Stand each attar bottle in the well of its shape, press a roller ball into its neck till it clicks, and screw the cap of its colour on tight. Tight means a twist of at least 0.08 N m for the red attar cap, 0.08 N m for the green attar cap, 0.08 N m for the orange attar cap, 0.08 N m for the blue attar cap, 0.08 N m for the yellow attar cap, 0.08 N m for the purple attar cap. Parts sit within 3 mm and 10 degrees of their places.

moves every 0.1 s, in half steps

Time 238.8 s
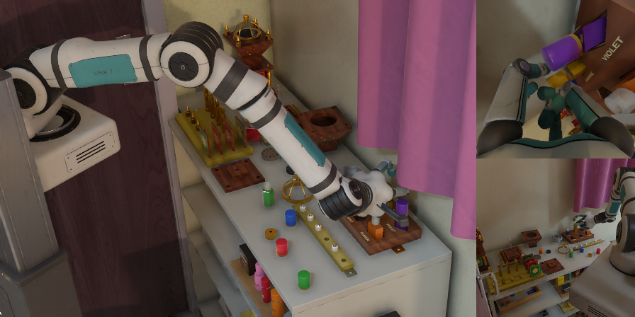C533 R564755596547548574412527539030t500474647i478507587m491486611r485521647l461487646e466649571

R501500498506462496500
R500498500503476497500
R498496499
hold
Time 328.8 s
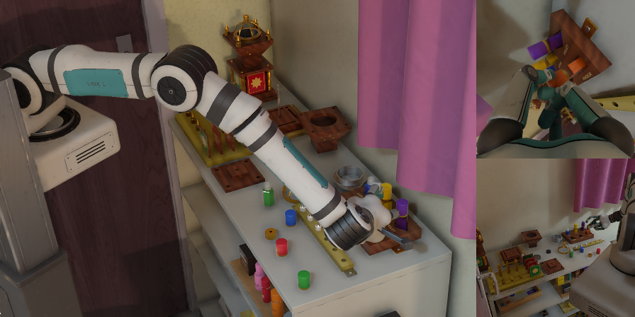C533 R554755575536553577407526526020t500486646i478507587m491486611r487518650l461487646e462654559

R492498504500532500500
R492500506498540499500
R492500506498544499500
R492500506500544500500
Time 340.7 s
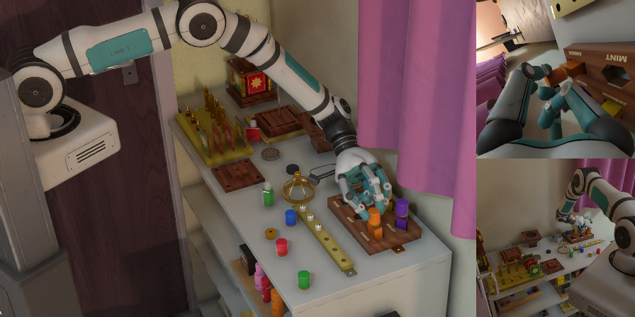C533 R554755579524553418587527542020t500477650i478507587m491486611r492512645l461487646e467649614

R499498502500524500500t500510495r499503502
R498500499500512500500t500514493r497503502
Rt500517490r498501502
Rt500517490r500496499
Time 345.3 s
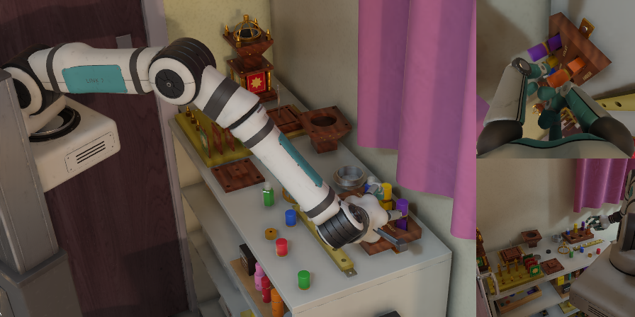C533 R554755575538553576408526528030t500474646i478507587m491486611r484521647l461487646e462653559

R498498499500490500500
hold
R497498501
hold
hold
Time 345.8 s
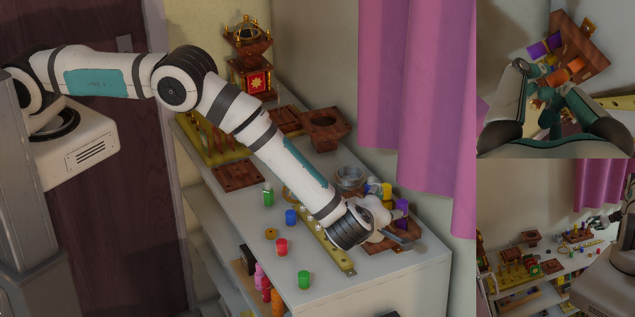C533 R554755575535553577406525524030t500474646i478507587m491486611r484521647l461487646e462655559

hold
hold
R497498501
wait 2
Rt500508500r505493500
Rt500510500r506492500
hold
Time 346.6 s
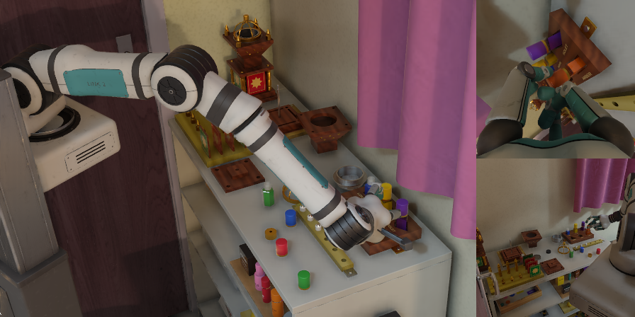C533 R554755575535553577406525524022t500480647i478507587m491486611r487517648l461487646e462655559

Rt500505500r504494499
Rt500508498r507491496
Rt500511497r509488494
Rt500513495r510486492
Rt500514493r510484491
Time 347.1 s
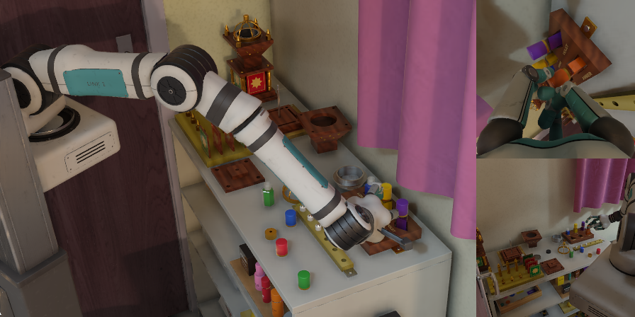C533 R554755575535553577406526524021t500483648i478507587m491486611r489518649l461487646e462655559

Rt500515490r510483490
Rt500515489r509482490
hold
hold
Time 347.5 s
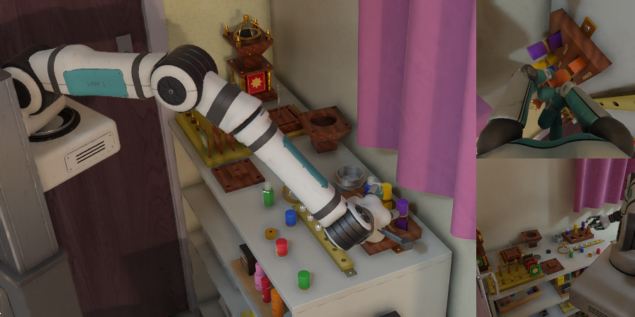C533 R554755575535553578406525524020t500485646i478507587m491486611r489518649l461487646e462655559

R497498501498508499500
R495498503498518499500
R494498504501530498500
R492498504501538498500
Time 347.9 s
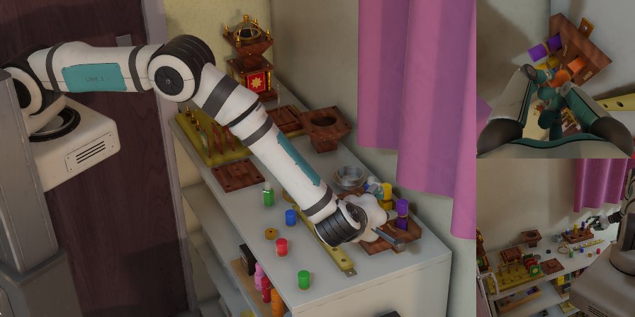C533 R554755575544553572410526536020t500485645i478507587m491486611r488518649l461487646e462649559

R492498504498542499500
R492498504498542499500
R492500504500542500500
R494500506500542500500
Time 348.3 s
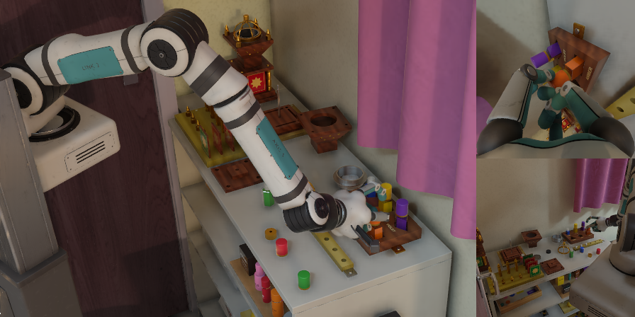C533 R554755575565553555426526562020t500485645i478507587m491486611r488518649l461487646e460638563

R494500506498544499500
R494500506498544499500
R494498506500542500500
R496500507500542500500
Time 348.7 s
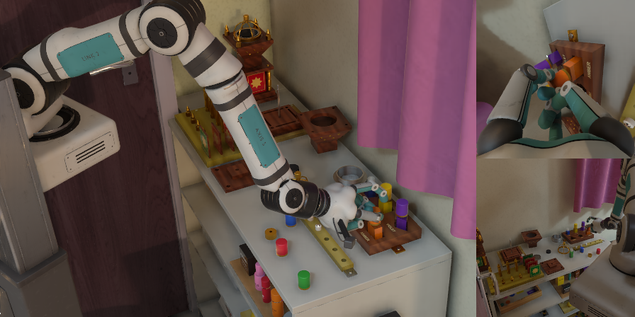C533 R553755576579553532449526582020t500485645i478507587m491486611r488518649l461487646e459631570

R497500508498544499500
R497500508498544499500
R496500507500544500500
R497500508500544500500
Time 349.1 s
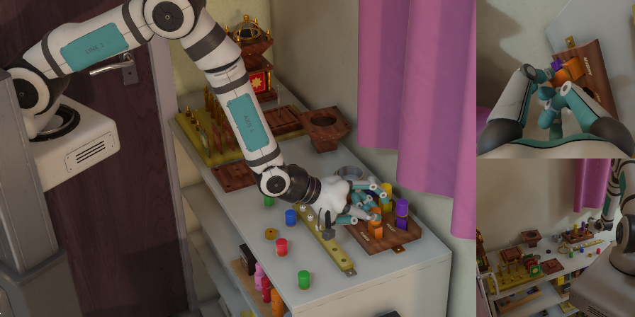C533 R553755576585553505478526594020t500484646i478507587m491486611r489518649l461487646e460628581

R499500508500544500500
R499500508498544499500
R500498506498544499500
R500498506500544500500
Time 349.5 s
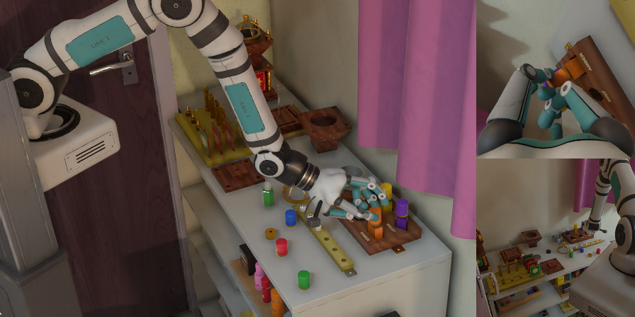C533 R553755577582553478508527596020t500483646i478507587m491486611r490517648l461487646e462628592

R500500506500544500500
R500500506498546499500
R501498504498546499500
R501498504498546499500
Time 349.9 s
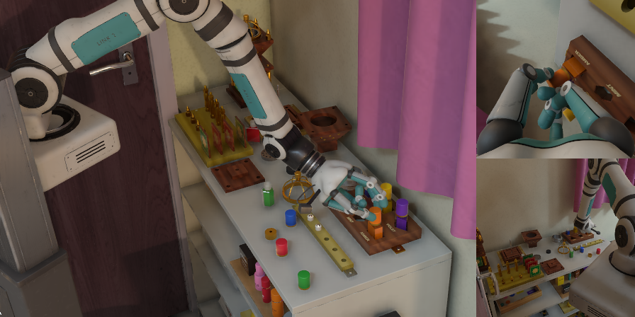C533 R553755578571553454538527589019t500482647i478507587m491486611r492517647l461487646e463631603

R501500503498546499500
R503498503500544500500t500502500r497493499
R504500501500536500500t500503500r496490497
R502500501500526500500t500504500r496487496
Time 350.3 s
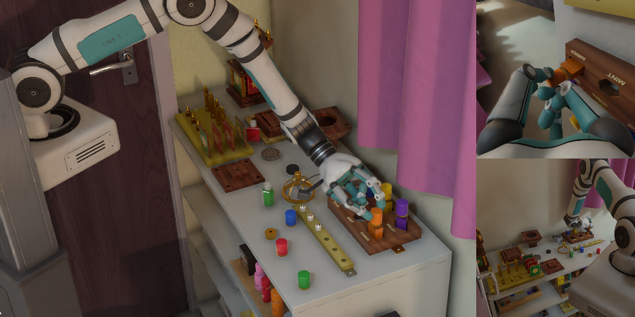C533 R553755579554554435562527574020t500481648i478507587m491486611r489515648l461487646e464636610

R501498498t500507498r499487495
Rt500509497r502487495
R499496496499502497500t500510495r506488494
hold
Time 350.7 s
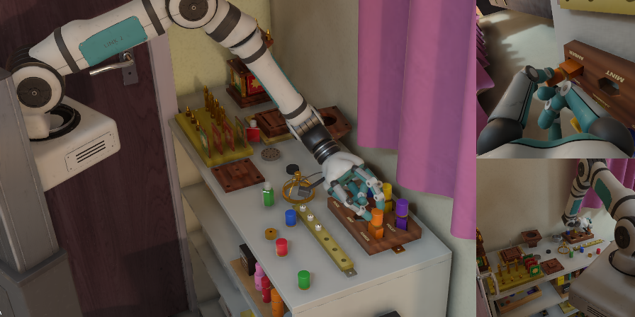C533 R553756579550553432566527570018t500483648i478507587m491486611r488513647l461487646e465638611

hold
Rt500488499r495506500
Rt500487497r494507499
Rt500487497
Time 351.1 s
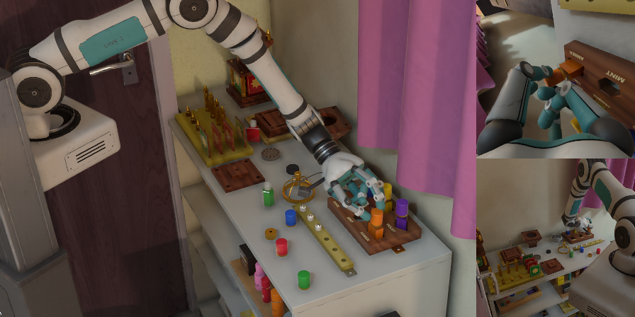C533 R553756579550553432566527570026t500476646i478507587m491486611r486517647l461487646e465638611

Rt500489499r495507500
Rt500496502r499501501
Rt500501502r501500501
Rt500505501r502499500
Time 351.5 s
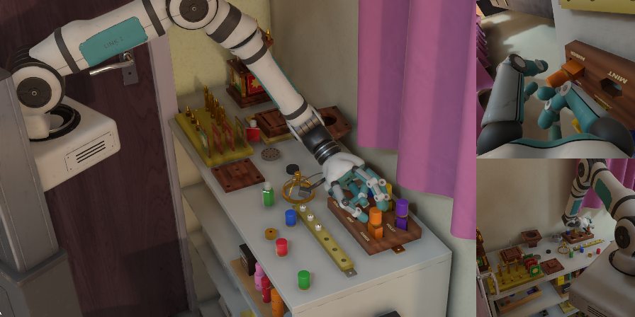C533 R553755579550553432567527570035t500468647i478507587m491486611r482521647l461487646e465638611

Rt500505500
Rr501500499
Rt500502500
Rr501501500
Rt500501500
hold
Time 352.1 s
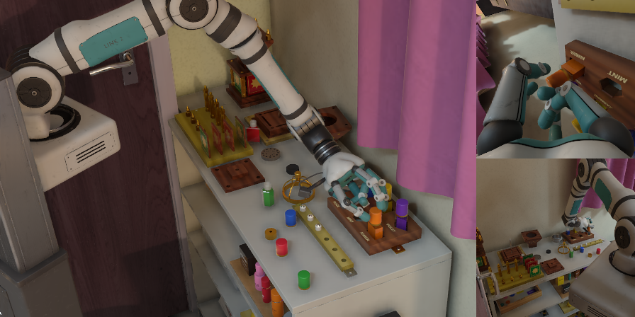C533 R553755579550553432567527570030t500473647i478507587m491486611r485521647l461487646e465638611

hold
R499498497
hold
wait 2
R497496497500490500500
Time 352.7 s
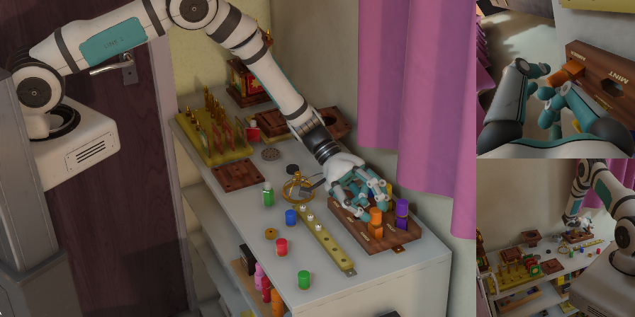C533 R553755578550553432567527570030t500473647i478507587m491486611r485521647l461487646e465638611

R497496497500478500500
R496496494500466500500
R494496492500456500500
R492496491502450501500
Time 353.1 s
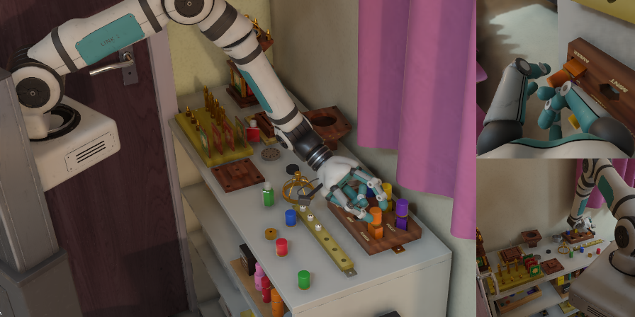C533 R553755578565553445548527583030t500473647i478507587m491486611r485521647l461487646e463633606

R494496494503450499500
R496496494501452498500
R496498494500452500500
R496496492500450500500
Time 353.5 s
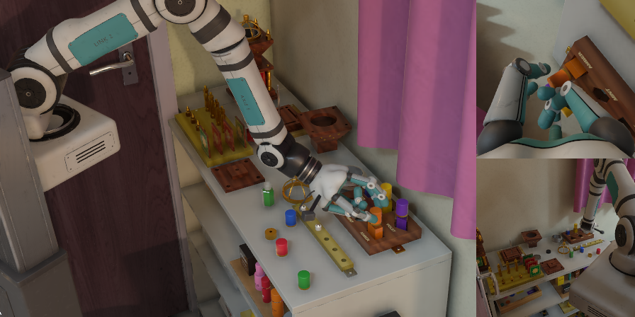C533 R553755577580553472516527595030t500473647i478507587m491486611r485522647l461487646e462628595

R496498492500450500500
R498498493502458501500
R497498495503468499500
R499496497501480498500
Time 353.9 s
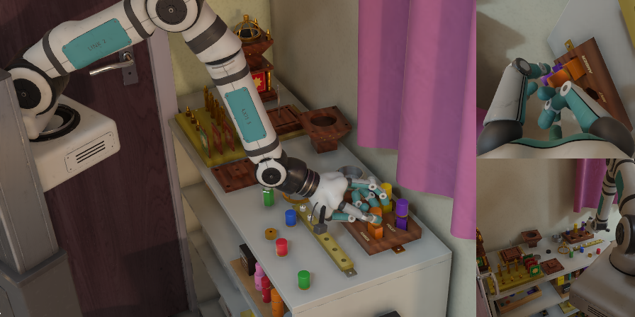C533 R553755576584553498486526596030t500473647i478507587m491486611r485522647l461487646e461627584

hold
hold
hold
Rt500504500r502497500
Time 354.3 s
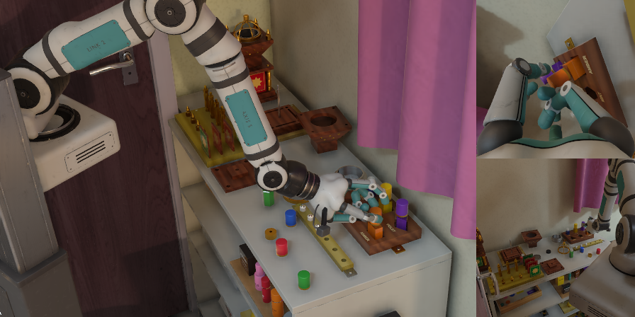C533 R553755577585553501483526595030t500474647i478507587m491486611r485521647l461487646e461628583

Rt500510500r506492500
hold
hold
Rt500506499r505493498
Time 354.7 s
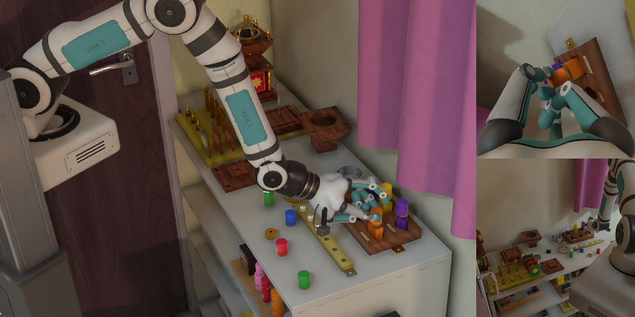C533 R553755577585553501483526595022t500481648i478507587m491486611r488517648l461487646e461628583

Rt500509497r507489496
Rt500511495r508487494
Rt500513493r508484492
Rt500515491r509482489
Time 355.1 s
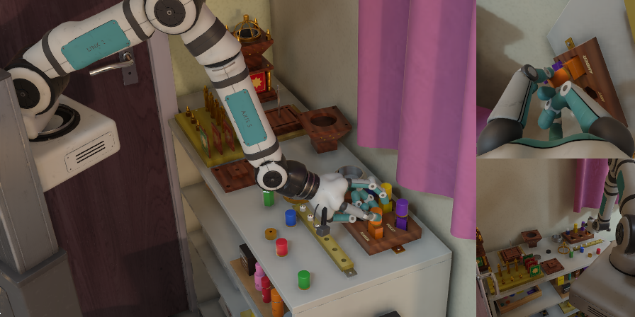C533 R553755577585553501483526595020t500483648i478507587m491486611r489517649l461487646e461627583

Rt500516490r508481490
hold
hold
R497498501500508500500
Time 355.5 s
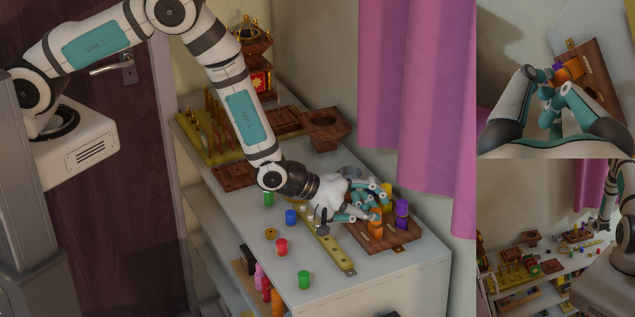C533 R553755576585553500484526595020t500484647i478507587m491486611r489518649l461487646e461627582

R499498502500516500500
R500500506500526500500
R500500506498536499500
R498500506498540499500
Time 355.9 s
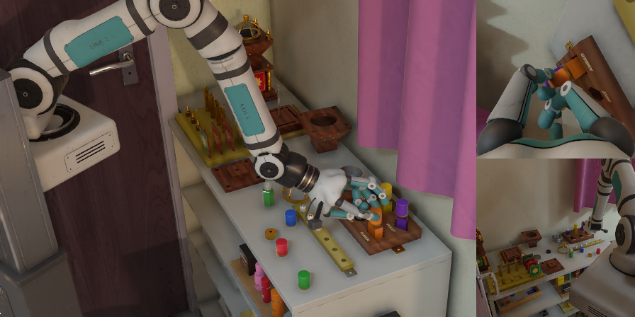C533 R553755577583553482504526596020t500483647i478507587m491486611r490518649l461487646e461628589

R498500506500538500500
R499500504500530500500
R497500501500522500500
R497500501
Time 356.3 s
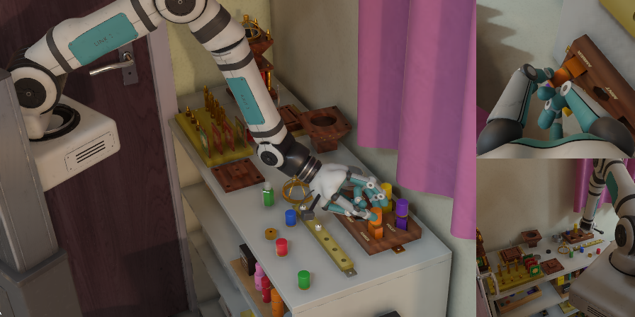C533 R553755578578553467522526594019t500482647i478507587m491486611r491517648l461487646e462629597

R498500499
R499500497497502501500
hold
hold
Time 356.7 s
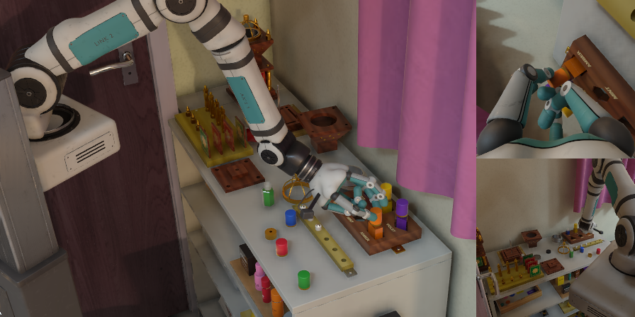C533 R553755578578553466523527594019t500483647i478507587m491486611r491517648l461487646e462629598

Rt500490500r496506500
Rt500488497r495507499
Rt500487497r495508499
Rt500491499r496507500
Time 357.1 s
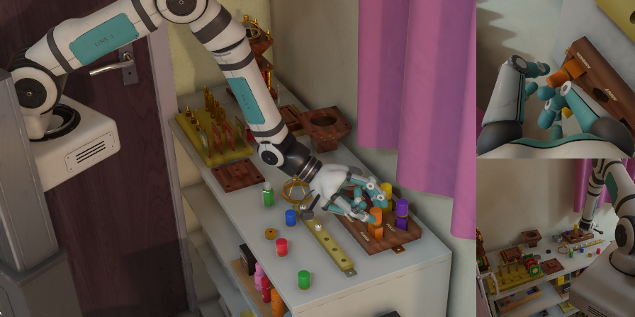C533 R553755577577553465523527593033t500470644i478507587m491486611r487523647l461487646e462629598

Rt500499502r498501501
Rt500503502r499498500
Rt500505501
Rr500498499
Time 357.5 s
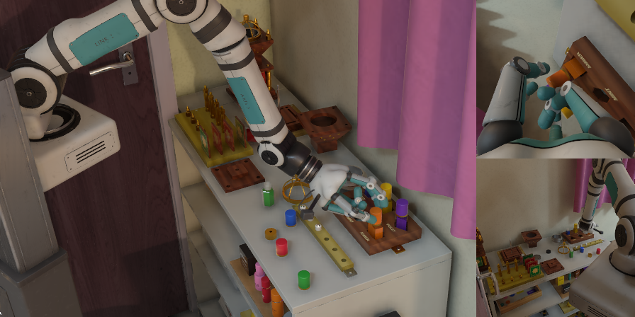C533 R553755577577553465523527593031t500473646i478507587m491486611r485522647l461487646e462629598

hold
hold
R487496506
R472496514501500498500
R451496528501502498500r499500500
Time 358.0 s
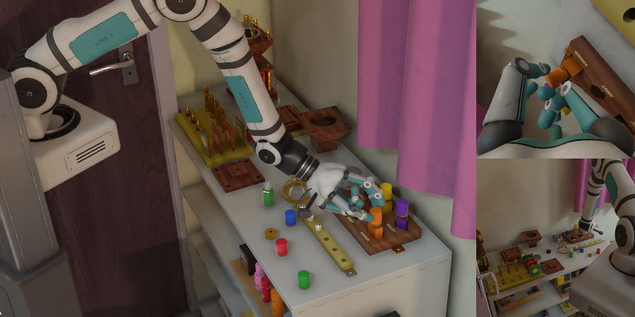C533 R550755579578553466523527594030t500473646i478507587m491486611r485522647l461487646e462628599

R434496541499504497500
R421494554499504497500
R415492560499504497500
R412492561499504497500
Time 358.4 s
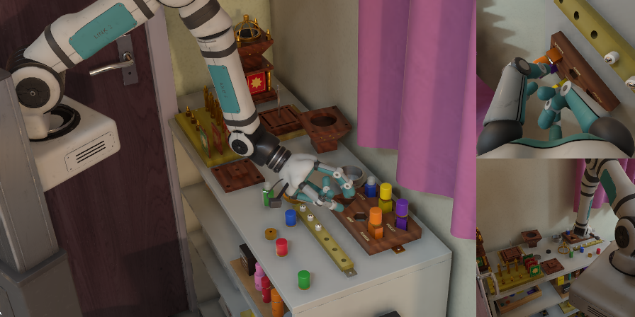C533 R534754590577551463526527593031t500473646i478507587m491486611r484522647l461487646e458624608

R413494564499504496500
R415494565499504496500
R418494563499504497500
R416494563499504497500
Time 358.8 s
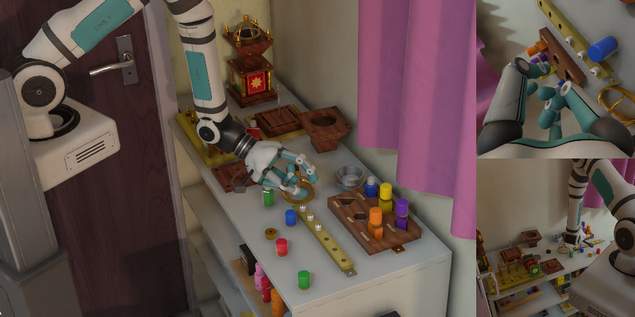C533 R516753604578549461529527592031t500473646i478507587m491486611r484522647l461487646e453621623

R416494563499504497500
R422494558499504497500
R432496551
R452498537498502499500
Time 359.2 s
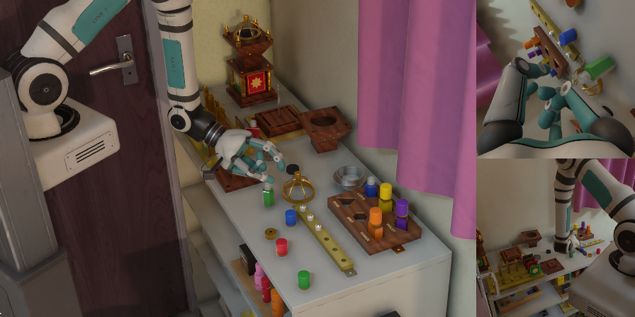C533 R499752617578547459532527591031t500473646i478507587m491486611r484522647l461487646e444621638

R470498522
R487498508
R496498501
hold
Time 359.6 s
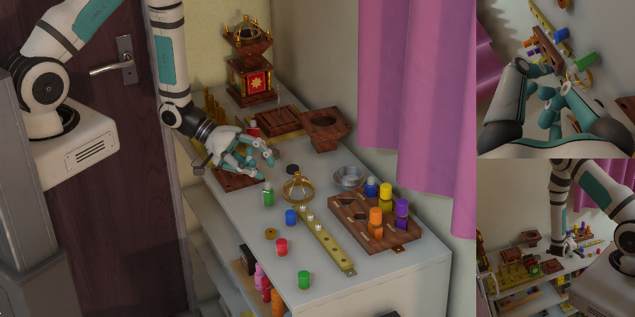C533 R495752620577547458533527590031t500473646i478507587m491486611r484522647l461487646e441621642

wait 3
R501500498
hold
R501500498
hold
hold
R501504498501500498500
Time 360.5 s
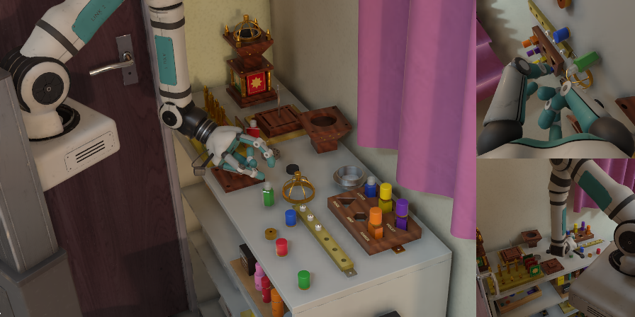C533 R495752620577547458533527590031t500473646i478507587m491486611r484522647l461487646e441621642

R501510498
R501520498
R501528496
R499534496
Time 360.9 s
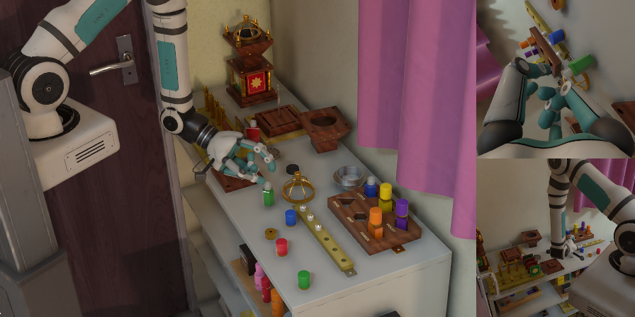C533 R496756620578546458533527590031t500473646i478507587m491486611r484522647l461487646e444625644

R499532497
R498522499
R500514500
hold
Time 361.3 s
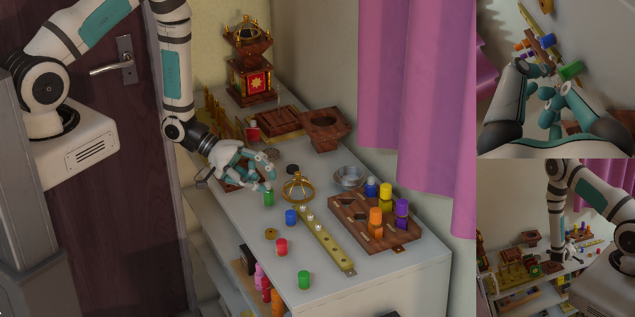C533 R496762620578546458533527590031t500473646i478507587m491486611r484522647l461487646e446631645

hold
R499498497
hold
Rt500509501r504495500
hold
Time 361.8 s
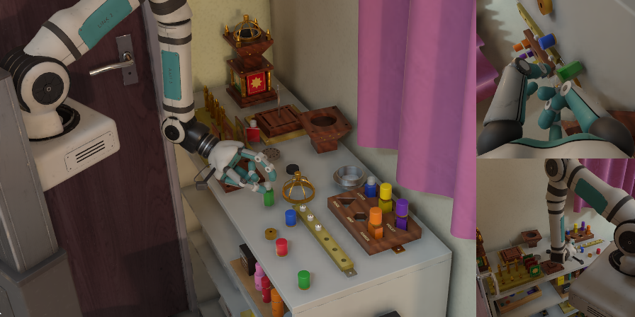C533 R496762620578546458533527590029t500475647i478507587m491486611r485521647l461487646e446631645

Rt500511500r504495500
Rr504495500
Rr504494500
hold
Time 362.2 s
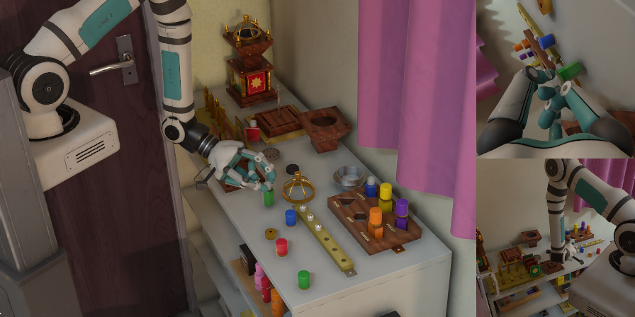C533 R496762620578546458533527590017t500486647i478507587m491486611r490515647l461487646e446631645

hold
Rr503496498
Rt500502499r504494497
Rt500503498r504493496
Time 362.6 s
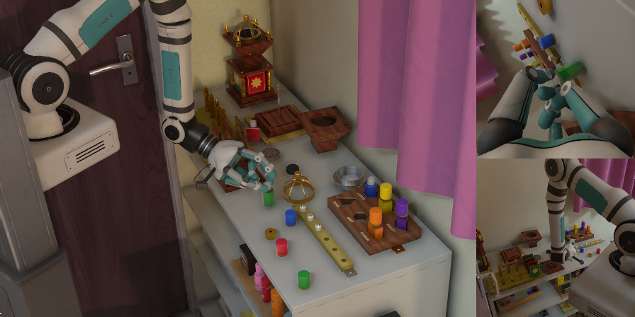C533 R496762620578546458533527590015t500485647i478507587m491486611r491512647l461487646e446631645

Rt500505497r505493496
Rt500506496r504493496
Rt500507495
hold
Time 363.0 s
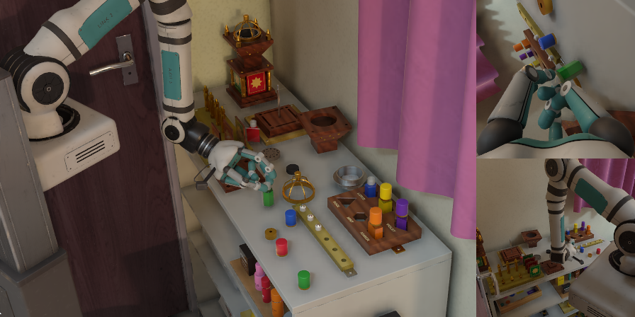C533 R496762620578546458533527590014t500486646i478507587m491486611r492512647l461487646e446631645

hold
hold
hold
hold
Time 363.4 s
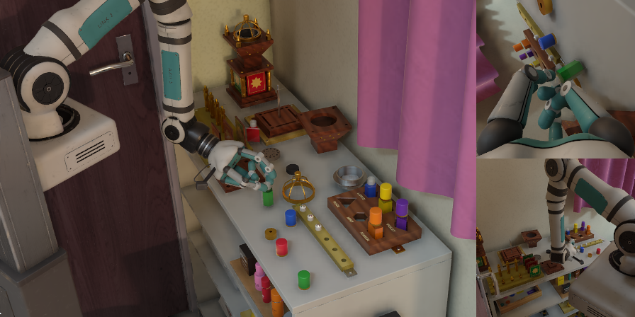C533 R496762620578546458533527590014t500487645i478507587m491486611r492512647l461487646e446631645

hold
hold
R499496497
R501494498
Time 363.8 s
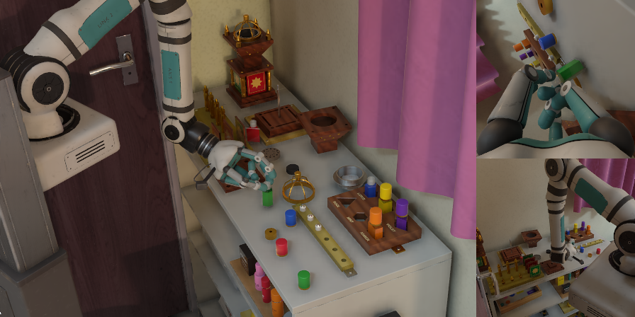C533 R495761620578547458533527590014t500487645i478507587m491486611r492513647l461487646e446631645

R501492498
R499488497
R499482497
R501478498
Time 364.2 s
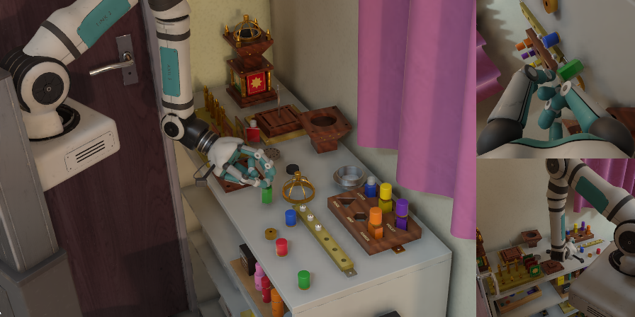C533 R496759620578547458533527590014t500487645i478507587m491486611r492513647l461487646e445628644

R503474497
R507470492
R526468479500498500500
R550472464500494500500
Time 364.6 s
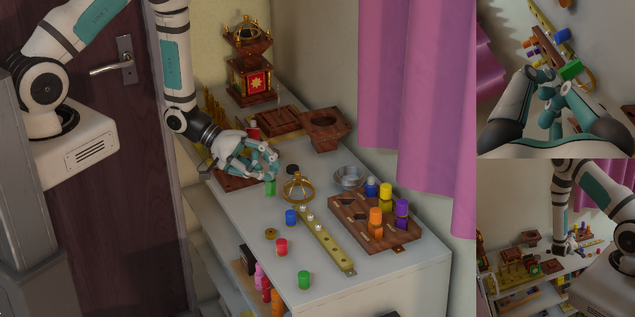C533 R500753617578547459532527591014t500487645i478507587m491486611r492513647l461487646e444623640

R573480451499492502500
R589488447500490500500
R595492447500490500500
R595496447500490500500
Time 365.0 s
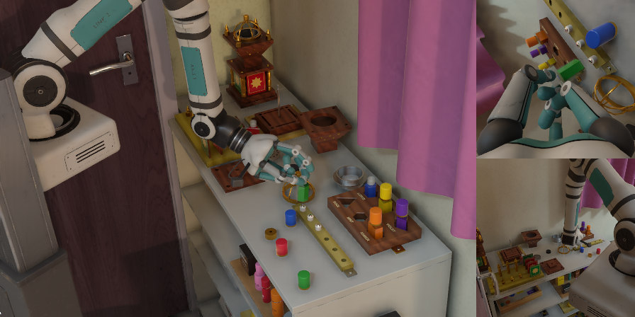C533 R519750606581547464525528593014t500487645i478507587m491486611r492513647l461487646e452620624

R597498450501488498500
R596502452501488498500
R591506454500490500500
R581510460502490501500
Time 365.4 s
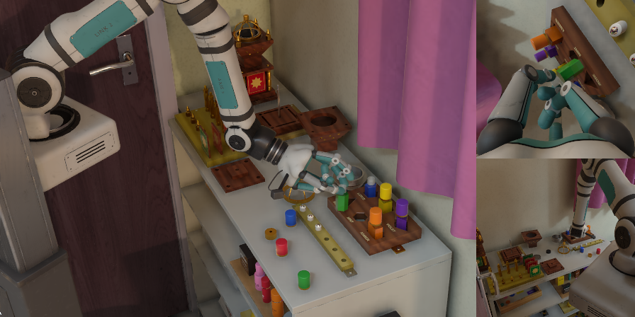C533 R538751597583547470519528594014t500487645i478507587m491486611r492513647l461487646e458624610

R556510470
R533506484501496498500
R515502494
hold
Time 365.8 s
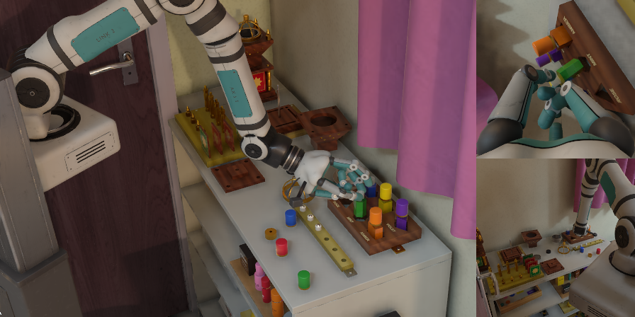C533 R547753593584546473516527595014t500487645i478507587m491486611r492513647l461487646e461628605

hold
hold
hold
hold
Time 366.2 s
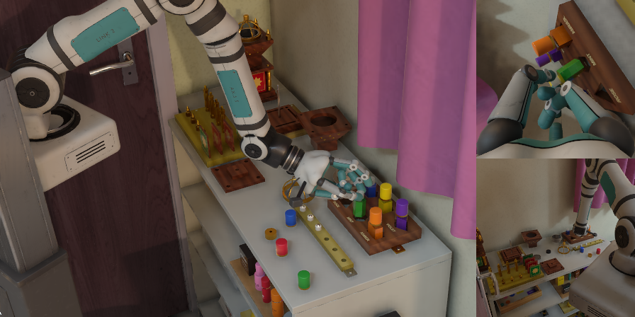C533 R547753593584546473516527595014t500487645i478507587m491486611r492513647l461487646e461628605

R495498503
hold
hold
hold
